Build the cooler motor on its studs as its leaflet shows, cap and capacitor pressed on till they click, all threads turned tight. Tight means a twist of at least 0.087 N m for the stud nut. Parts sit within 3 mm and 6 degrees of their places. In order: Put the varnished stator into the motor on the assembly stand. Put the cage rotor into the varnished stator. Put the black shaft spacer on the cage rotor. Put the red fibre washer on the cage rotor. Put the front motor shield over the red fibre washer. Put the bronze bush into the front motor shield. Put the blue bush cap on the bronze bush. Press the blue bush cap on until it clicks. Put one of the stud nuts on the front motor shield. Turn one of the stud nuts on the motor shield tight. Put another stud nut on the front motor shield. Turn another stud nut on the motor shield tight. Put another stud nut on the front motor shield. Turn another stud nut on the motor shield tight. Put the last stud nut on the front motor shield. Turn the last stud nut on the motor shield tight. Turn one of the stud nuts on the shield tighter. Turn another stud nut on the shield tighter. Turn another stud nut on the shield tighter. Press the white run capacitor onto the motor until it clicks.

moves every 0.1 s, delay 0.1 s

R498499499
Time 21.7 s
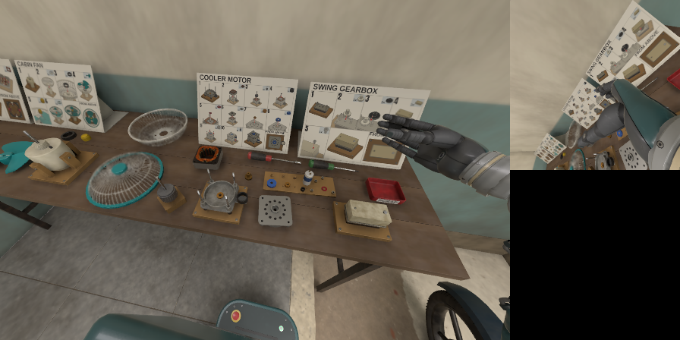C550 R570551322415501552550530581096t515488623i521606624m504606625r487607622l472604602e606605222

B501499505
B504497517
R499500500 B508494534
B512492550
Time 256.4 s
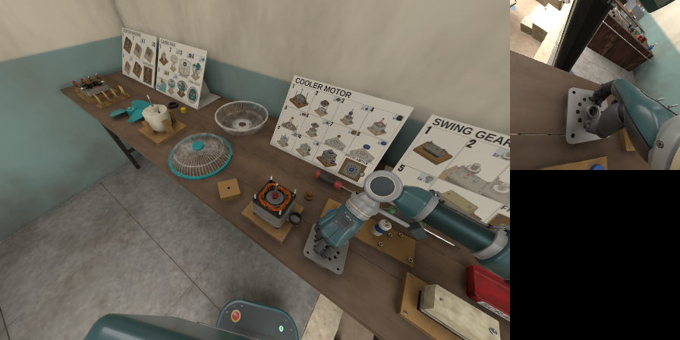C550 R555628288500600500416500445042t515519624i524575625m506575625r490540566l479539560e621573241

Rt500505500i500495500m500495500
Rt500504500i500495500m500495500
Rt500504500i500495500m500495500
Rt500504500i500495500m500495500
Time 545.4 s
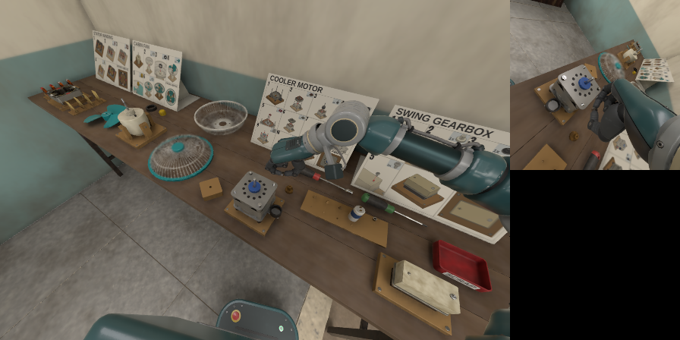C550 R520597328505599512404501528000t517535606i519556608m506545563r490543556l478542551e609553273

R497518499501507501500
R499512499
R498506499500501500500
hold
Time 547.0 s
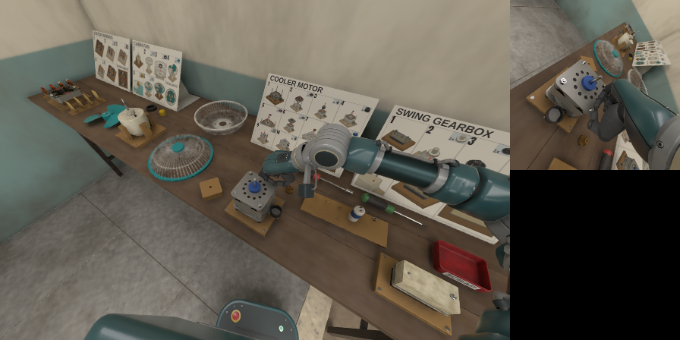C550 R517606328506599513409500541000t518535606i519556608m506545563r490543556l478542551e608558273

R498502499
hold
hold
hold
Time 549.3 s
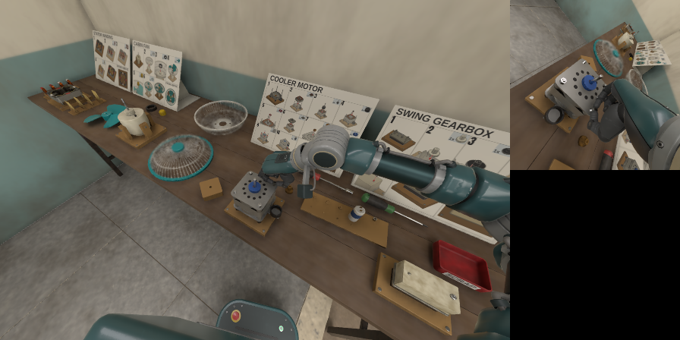C550 R517607328506599513409500541000t518535606i519556607m506545563r490543556l478542551e608558273

R499502499
R499502499
R499502499
R500502499
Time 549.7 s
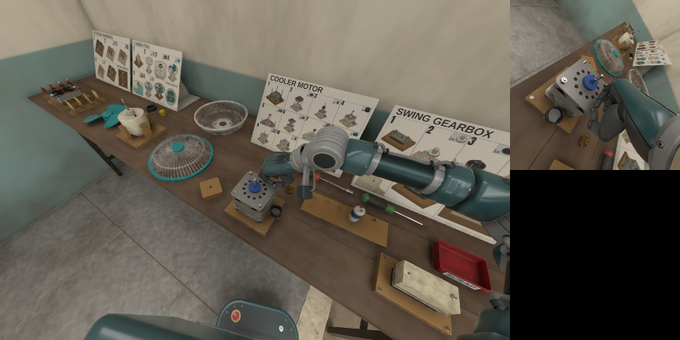C550 R517608328506599513409500541000t518535606i519556608m506545563r490543556l478542551e608559273

hold
hold
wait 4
R500501499500506501500t501507498i502492496r500500501
R500501499499513503500t501510496i502489493
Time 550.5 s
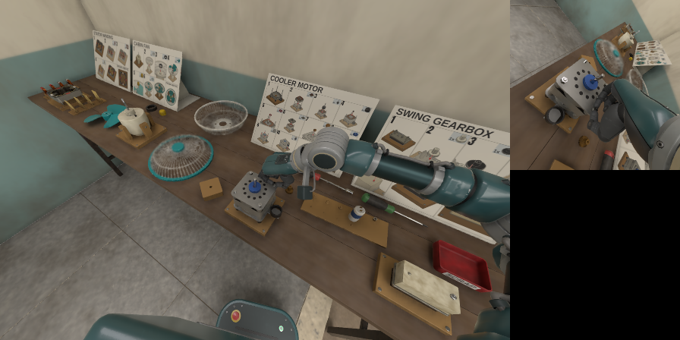C550 R517608328505599513409500541000t518535606i519556607m506545563r490543556l478542551e608559273

R500502499499522504500
R499502498498531506500
R499502497497539507500r500500499
R499501497496545508500i497489494e493513506
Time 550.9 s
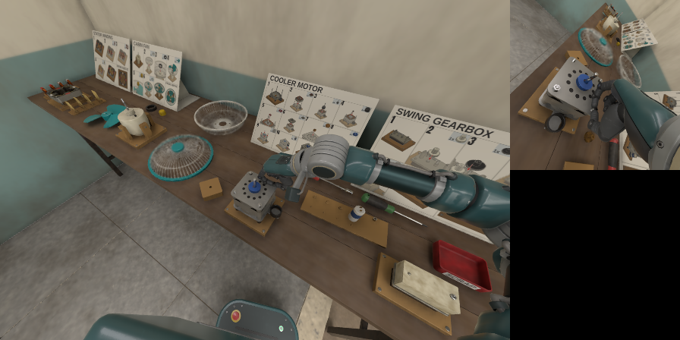C550 R517608328503599510425495566000t517536606i524555607m506545563r490543556l478542551e608561272

R499501497495549508500
R499502498494550507500
R500502498493549506500e472512525
R499502498492549505500
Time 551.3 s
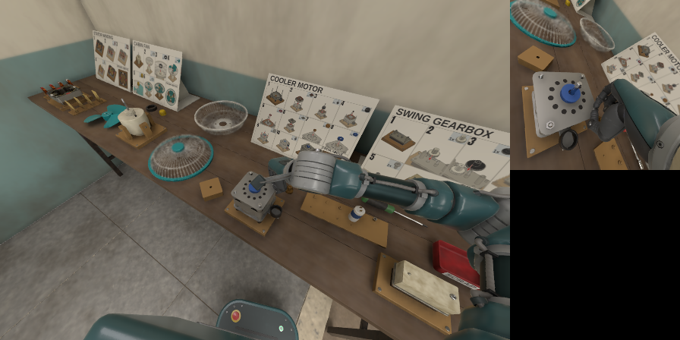C550 R517609327495600504485495599000t518536606i519556608m506545563r490543556l478542551e603567277

R498502498490549504500e466508528
R498502498490546503500e469492527
R498501498494529501500e480486518
R498500498498511500500t503510495i502491494
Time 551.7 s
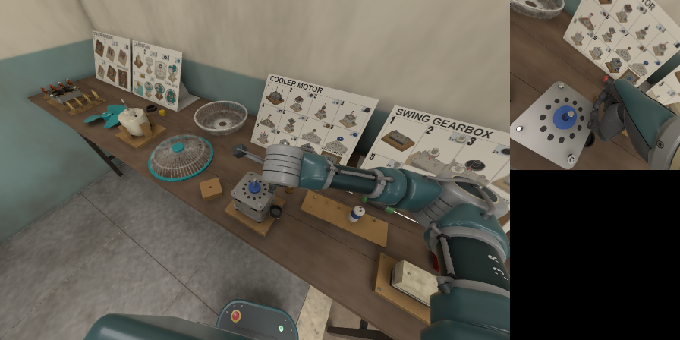C550 R517609327487599498551508585000t517536606i519555607m506545563r490543556l478542551e590568288

hold
hold
R498500499
hold
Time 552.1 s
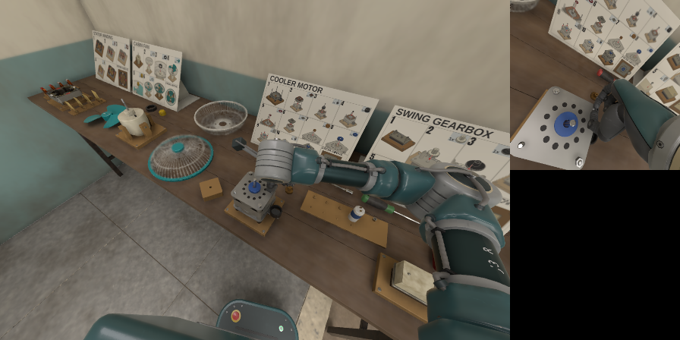C550 R517609327487599497559510580000t518536606i519555606m506545563r490543556l478542551e588567290

hold
R498499499e502495500
R498498499e501491501
Re502489501
R498497499
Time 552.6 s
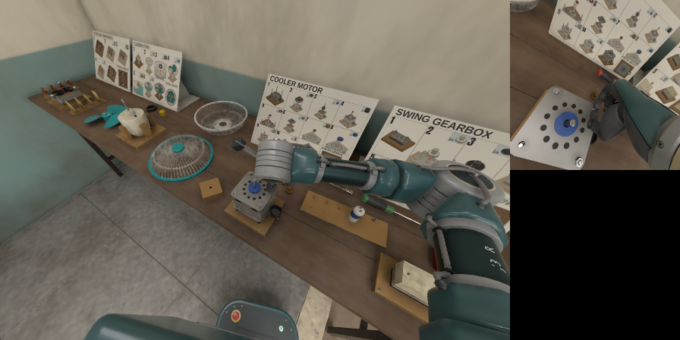C550 R517609326487599497559510580000t518536606i519555607m506545563r490543556l478542551e588565290

hold
Re502495500
hold
hold
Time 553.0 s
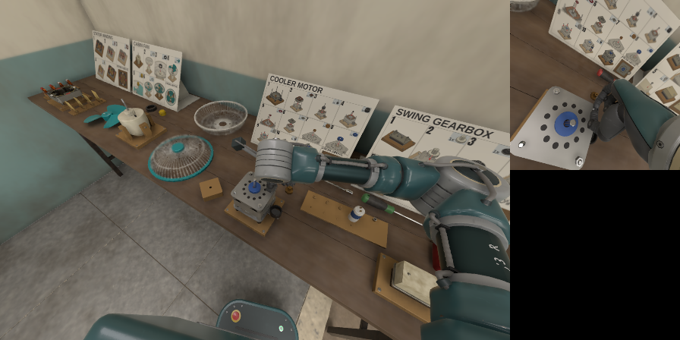C550 R517609326487599497559510580000t518536606i519555607m506545563r490543556l478542551e588562290

R499499499500497500500t501507497i501492496
R499500498501490500500t500502499i500497499
R499500498504472501500t500499500i500501500
R499501499506454501500t500499500i500501500e538496470
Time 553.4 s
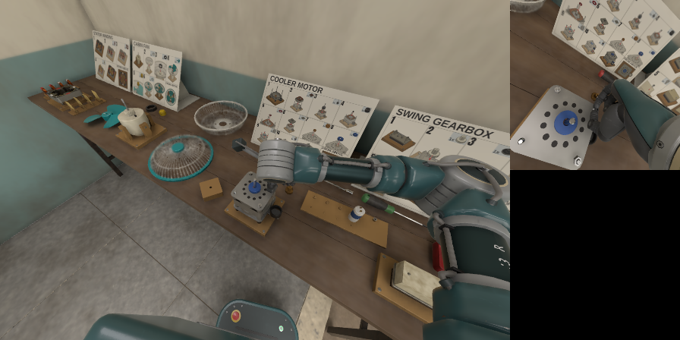C550 R517609326487599497554510584000t518536606i519556607m506545563r490543556l478542551e590562289

R500501499508446502500t500498500i500501500
R500500499508445502500t500497501i500502500
R499500499507449502500t500496500i500502499e528491469
R499500500506454502500t500498500e521485477
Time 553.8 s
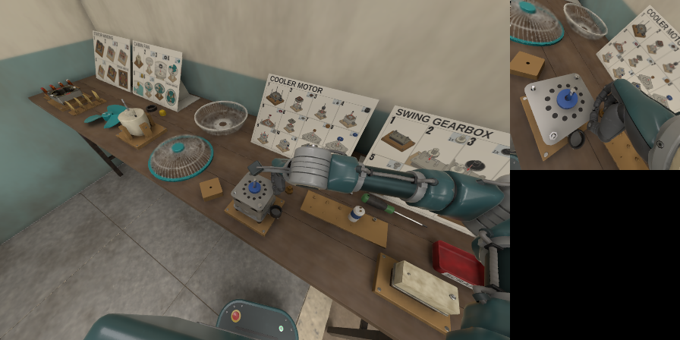C550 R517609327488599496485502599003t518533606i518559608m506545563r490543556l478542551e605561276

R499499501506458503500t500500499i500501499
R500499501506461503500i500501500
R500499501506463502500i500502501m500499505r500498504l501498502
R499499501505464502500m500498507l500499503e499501502
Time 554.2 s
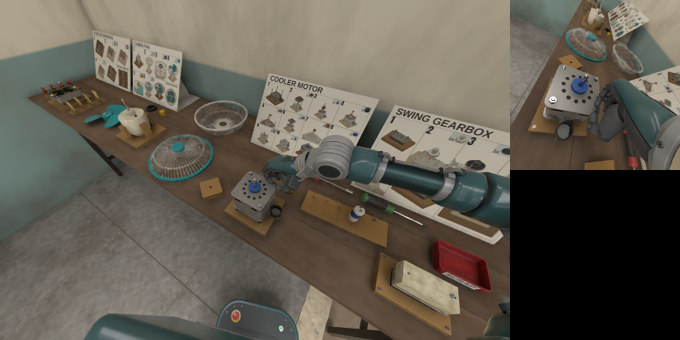C550 R517609327488599496430494571006t518532606i518561607m506545563r490543556l478542551e610556270

R498499501505464502500m500498507r500498507l501498505
R498499501505463502500m500500506r500500504l500499503
R498500500506460502500m500501504r500500504l501498503e485516516
R498500499507453502500m500501503r500500502l501499503
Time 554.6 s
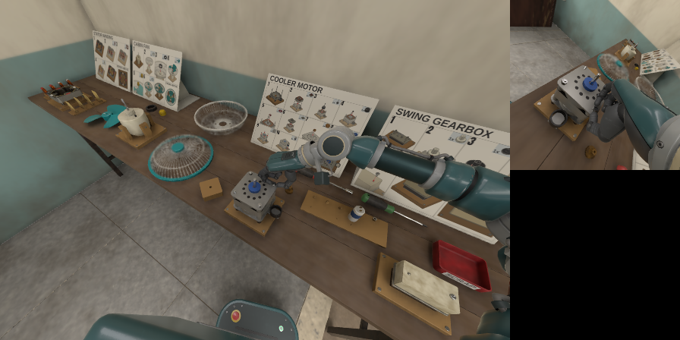C550 R517609327488599497404489525005t518532606i518562608m506543571r490541562l478540556e608559273

R498499499507447502500r500500502e470510530
R498500499507444502500r500500502
R498499500508444502500l500500501
R498500499508444501500r500499501e458496531
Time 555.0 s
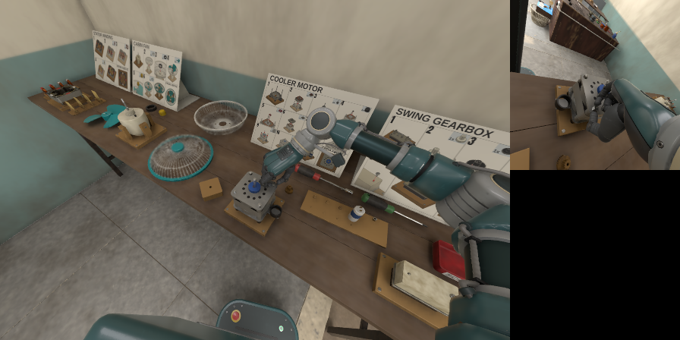C550 R516609327487599497413487452006t518532606i518562608m506543574r490541565l479539558e596563284

R498500498508444501500
R499500498508444500500e461486524
R499501498508444500500e464473521
R499500499508444500500e468458518
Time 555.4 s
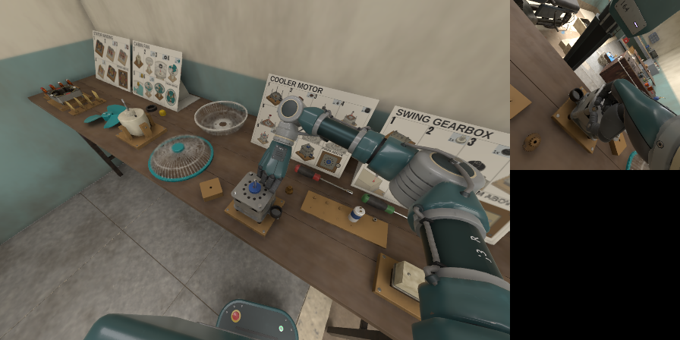C550 R516609327486599497476494403006t518532606i518562608m506544574r490540566l479539559e580561296

R499499499507453500500e475466511
R500500499504474500500
hold
R501500500500499499500
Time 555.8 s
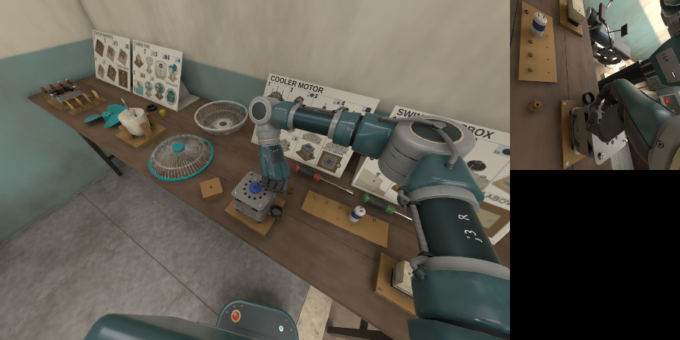C550 R516609327486599497538502408006t518532606i518562608m506544574r490540566l479539559e571549301

hold
hold
hold
hold
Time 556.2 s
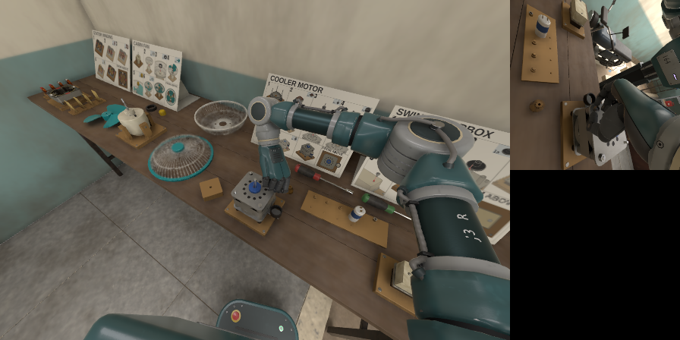C550 R516609327487599497539502408006t518532606i518562608m506544574r490540566l479539559e570549301

hold
Rt500504500i500495500
hold
Ri500495500
Rt500502501i500501500
Ri500501500
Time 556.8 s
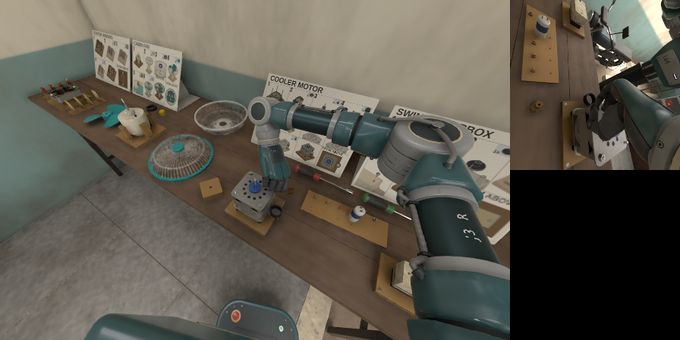C550 R516609327487599497539502408001t518535606i518559608m506544574r490540566l479539559e570549301

Rt500500499i501496498
Rt501505496i502490495m500500497r500500498l500501498
Rt501510493i502486492r500500497l501500497
Rm500500497r500500497l501500497
Rt501511494i500488494m500500497r500500497l501501497
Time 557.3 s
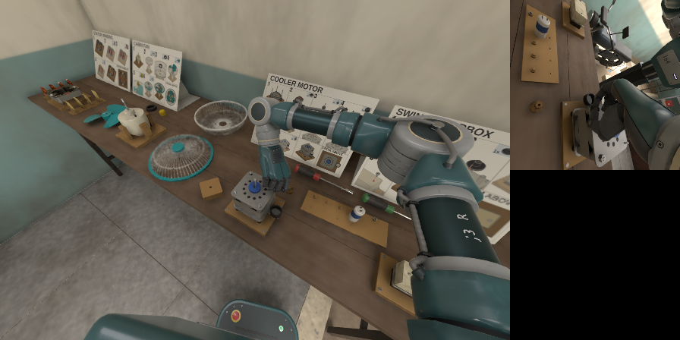C550 R516609327487599497539502408000t518538605i523554606m506544571r490540564l479539557e570549301

Ri497492496m500500497r500500497l500500498
Rt501510496i498493497m500500497r500500497l500500498
Rt502510495i500491496m500500497r500500497l500500498
Rt502509496i500492496m500500499r500500499
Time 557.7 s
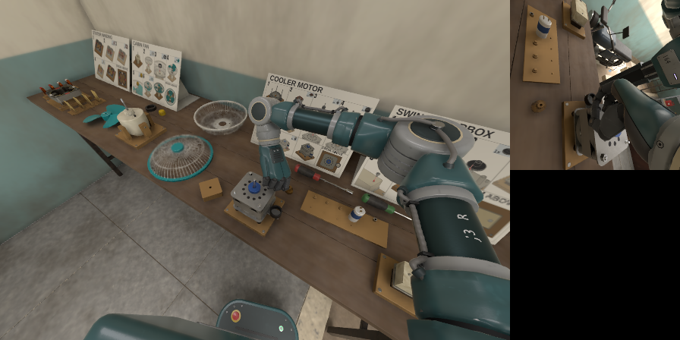C550 R517609327487599497539502408000t517541604i521550606m506544568r490540560l479539554e570549300

Rt501502498i499499498m500500502r500500502l500500501
Rt501494502i499510501m500500506r499501505l500500505
Rt501491502i498513502m500500503
Rt500491502i498512502m500500502r500501503
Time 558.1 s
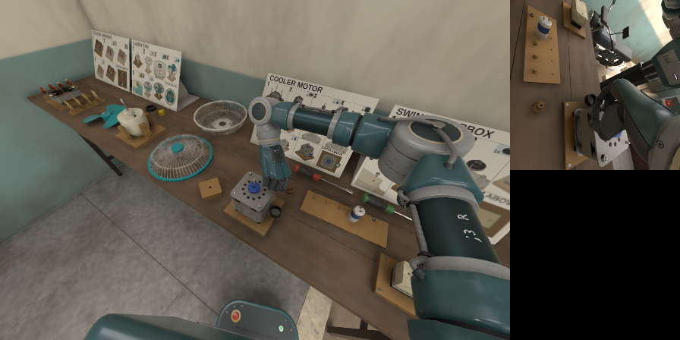C550 R517609327487599497539502408000t518538605i520554606m507543571r490540563l479539556e570549300

Rt500495500i498508501m500500503r500500502l500500502
Rt500499500
Ri500500501
Ri500498500r500500501
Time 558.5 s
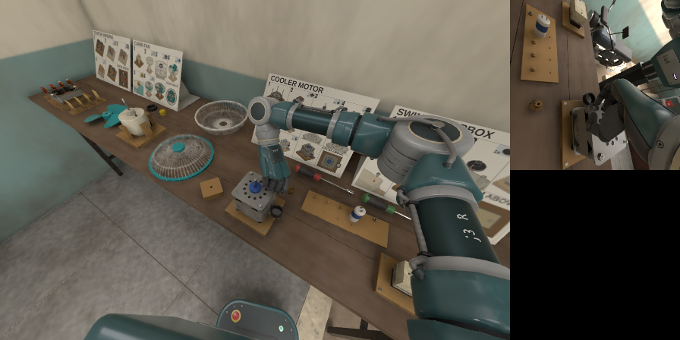C550 R516609327487599497539502408007t518531607i518564608m507543574r490540565l479539559e570549301

hold
hold
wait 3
R498499498500506500500
R498499497499512500500
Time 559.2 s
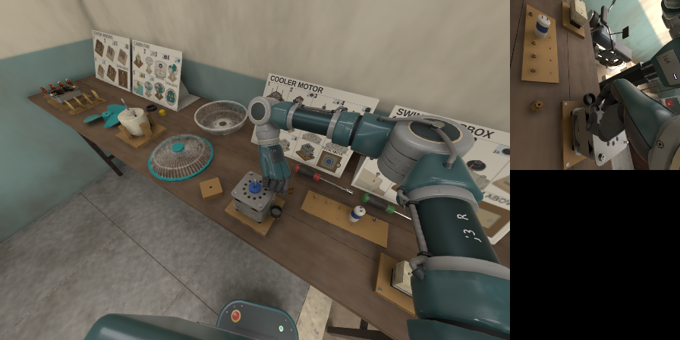C550 R516609327487599497539502408006t518532607i518563608m507543574r490540566l479539559e570549301

R499500497498514500500
R499500499498513499500
R499500499499508499500
hold
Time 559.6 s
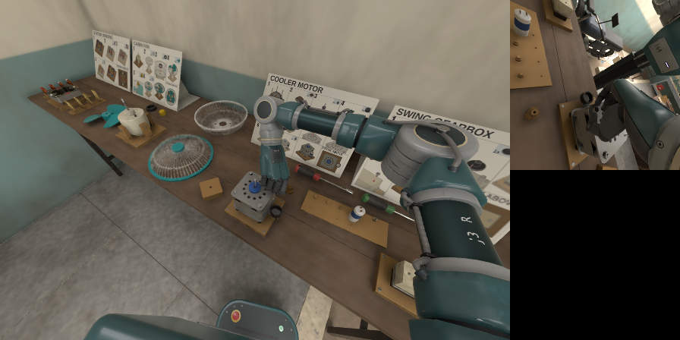C550 R516609326487599497522500402006t518532607i518563608m507543574r490540566l479539559e572551300

Re499496500
hold
hold
Rt500502500i501497500
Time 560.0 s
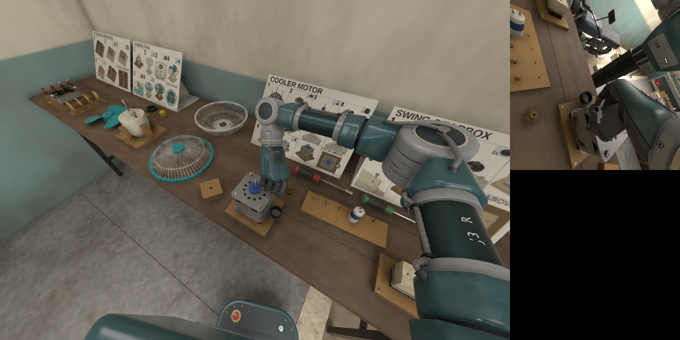C550 R516610326487599497519500402006t518532607i518563608m507543574r490540566l479539559e573551300

Rt500504500i501495500
hold
Ri500495500
Rt499498499i500495500
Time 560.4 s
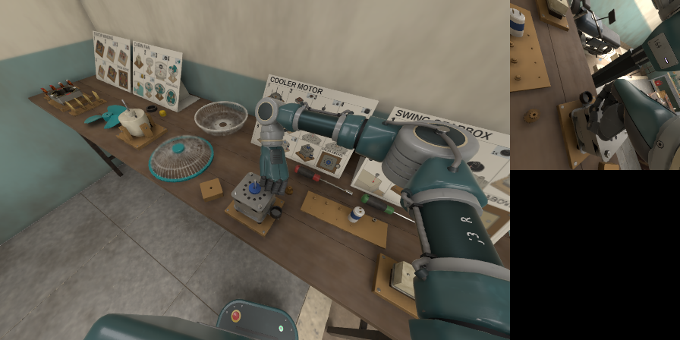C550 R516610326487599497519500402002t518534607i519559608m507543574r490540566l479539559e573551300

Rt500498499i500499500
Rt501504497i501496497m500500499r500500499l500500499
Rt501510495i502491494m500500497r500500497l501500497
Rt501513493i502488492
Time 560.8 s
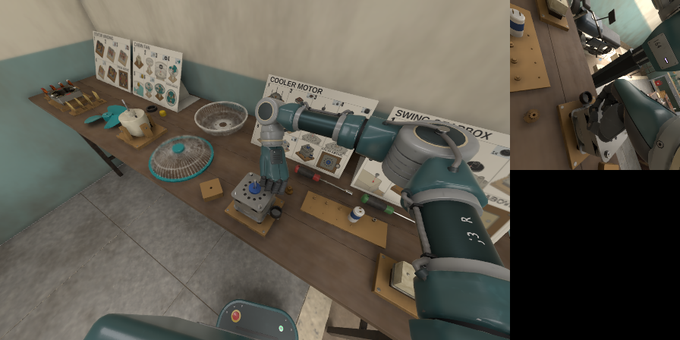C550 R516610326487599497519500402000t518535606i519556608m507543573r490540566l478539559e573551300

R499499500t501511494m500500497r500500497
Rt501512494i501488493m500500497r500500497l501500498
Rm500500497l500500498
Rt503512494m500500497r500500497l500500498
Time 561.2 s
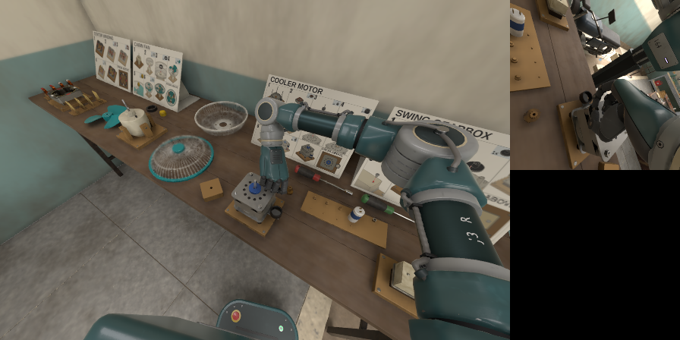C550 R516610326487599497519500402000t516536605i522555607m507544569r490540562l479539555e573551300

Rm500500497r500500497l500500498
hold
R499499499500504500500i501488493m500500497r500501497l500501498
R499499499499512500500
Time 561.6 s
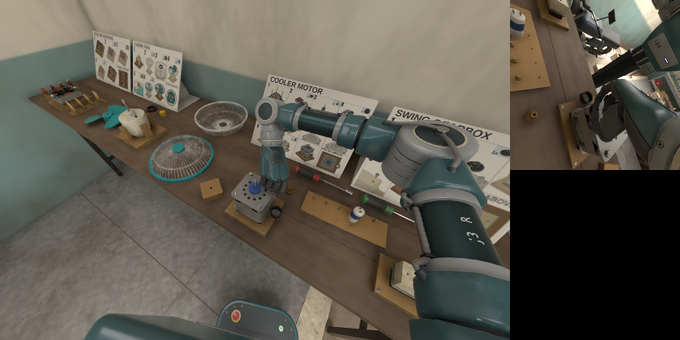C550 R516610326487599497519500402000t516536605i520555607m507544566r490540559l479539553e573551300

R499499500496526499500
R499499500494542498500t504513493m500501498r500501499l500501499e523505490
R500499501493553498500
R500499501493557498500e540504477
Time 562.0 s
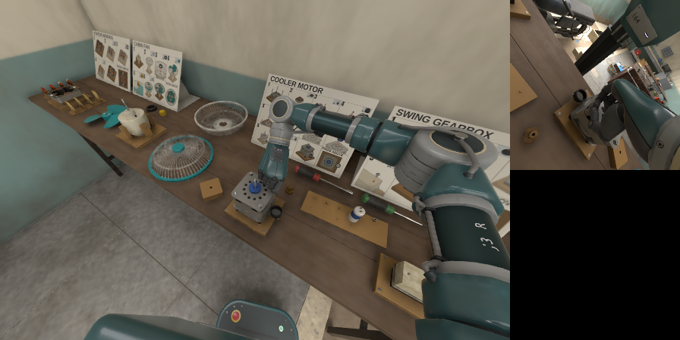C550 R516609326488599497473494404000t517536605i519555608m507544563r490541557l478541551e578551297

R500499501493558499500t503512494r499501499l500501500
R501499501493558499500e542496470
R501500500492558499500
R501500500492558498500e534485468
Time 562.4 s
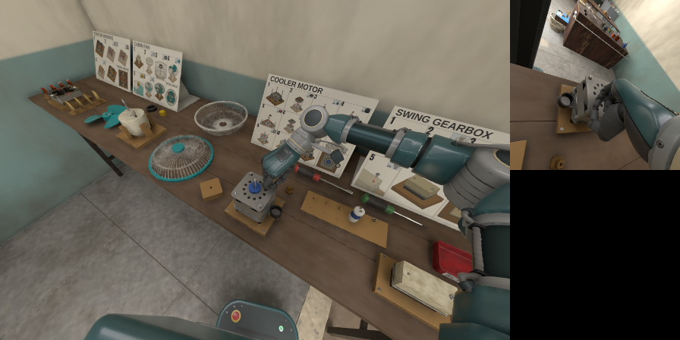C550 R516609327488599497410488458000t518537605i519556608m507545563r490542556l478542551e595552286

R501500500493553498500
R501500499495544499500e515471480
R501500499496538499500
R500500499496534499500
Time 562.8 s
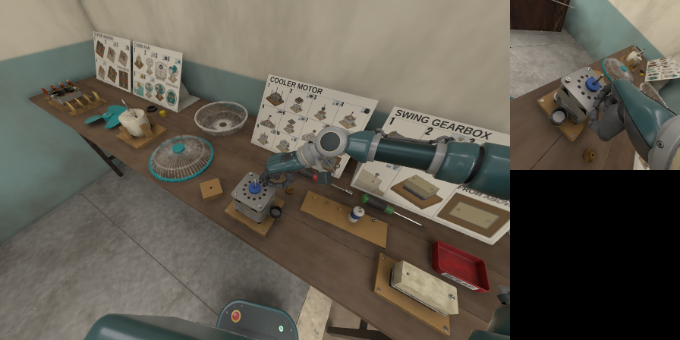C550 R517609327488599497405489529000t519537605i519556608m507545563r490542556l478542551e606543276

R500500499497526499500
R500500499498519499500
R500501499498517499500
R500500498498517499500t501511494i503486491r500501500e480465503
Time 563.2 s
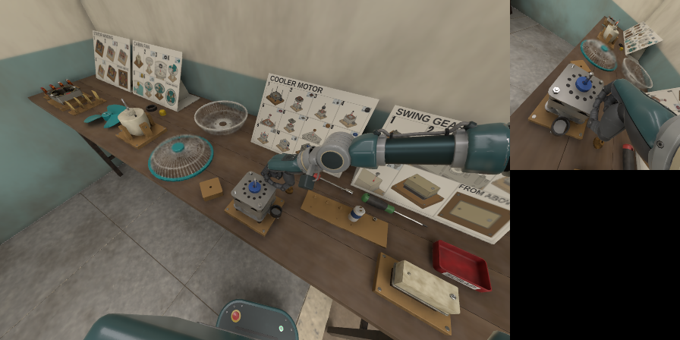C550 R517609328487599497421491561000t519537605i519556608m507545563r490542556l478542551e602526274

R500500497497516499500e493488501
R500501497497516499500e510515498
R500501497497522499500e519536498
R500500497496533498500e515540502
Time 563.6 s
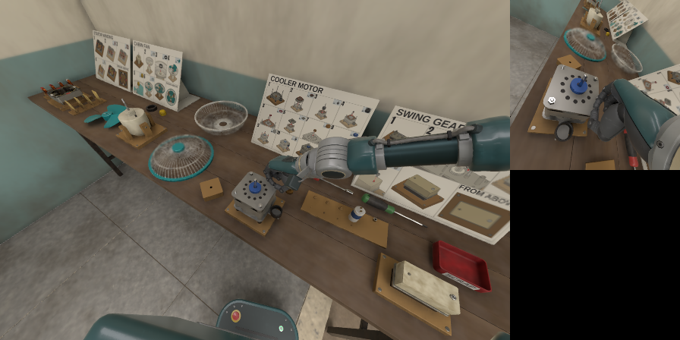C550 R517609327487599497438495578000t518537605i519556608m507545563r490543556l478542551e600521274

R500500497495542498500
R500500497494549498500e484512521
R499500497493554497500
R499500497492557497500e460498534
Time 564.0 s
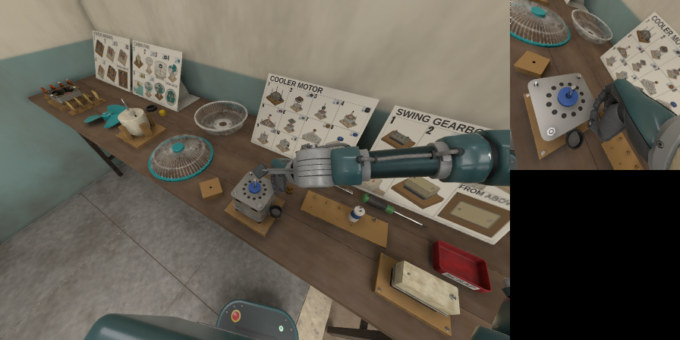C550 R517609327487599497497502600000t519537606i519556608m507545563r490543556l478542551e600532279

R499500497492557497500
R499500496494539497500
R499500496497517498500
Ri503488493
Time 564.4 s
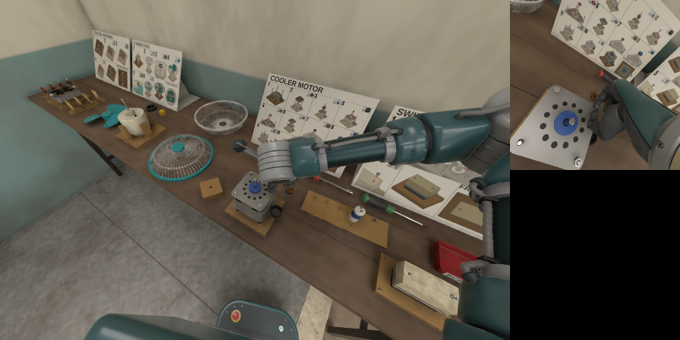C550 R517609326487599498559509581000t518536606i519555607m507545563r490543556l478542551e586532291

R499500497
Rt501511494i502490494
R498500498500496500500t500505498i501495498
R499499498500491500500t500499500i499500500
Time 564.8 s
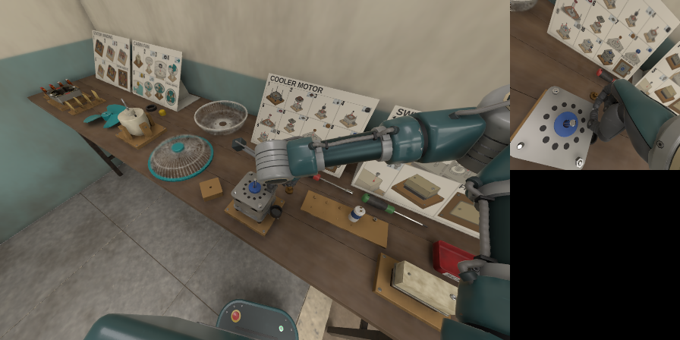C550 R517609326487599498560509580000t518536606i520555607m507545563r490543556l478542551e584532291

R499500498502476501500i499501500e519498487
R499500499505458502500t501498499i500501499
R499500499507447502500t500498500i500501499e542502468
R500500499507444502500t500496500i500503499
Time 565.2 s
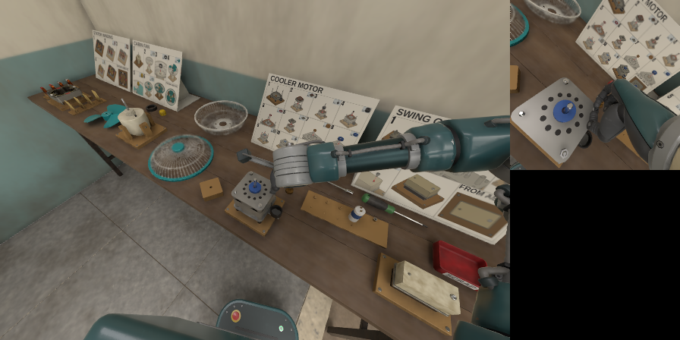C550 R517609327487599497520506598002t519534606i519558608m507545563r490543556l478542551e592531286

R499500499507449502500e529500471
R498500499506456502500t500499500i500501500
R498500499505460502500t500501500e502479489
R499499500505468502500
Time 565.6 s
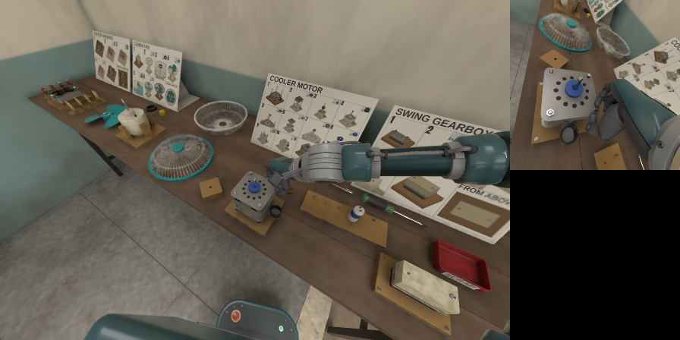C550 R517609327488599496451498587007t519531606i518561607m507545563r490543556l478542551e603531275

R500499501504476502500
R499499501503481501500
R498499502503482501500e509519499
R498499500503481501500
